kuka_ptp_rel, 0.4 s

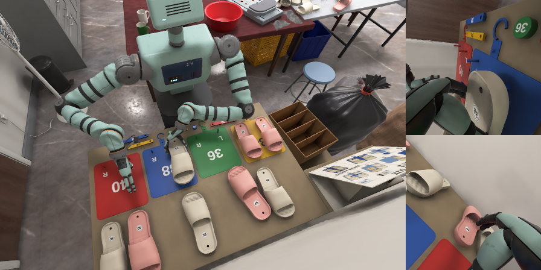R joints 15 76 -10 128 60 -73 72, 477 -342 926, 20 -1 -98, 98 -1 20, 81, tips 12 -18 99, 18 97 100, 3 98 101. L joints 62 17 -75 117 39 -85 32, 364 -128 853, 60 1 -80, -2 100 0, 80, tips 13 9 104, 18 -83 105, 4 -84 106. Torso joints 222. Base. Camera 804 -139 1715, -48 16 -86, 32 95 0

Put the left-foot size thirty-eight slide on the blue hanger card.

L: PTP_REL {A1 -0.92, A2 0.16, A3 -0.92, A4 -0.77, A5 -1.82, A6 1.56, A7 -0.40}
L: GRIP(65.0)
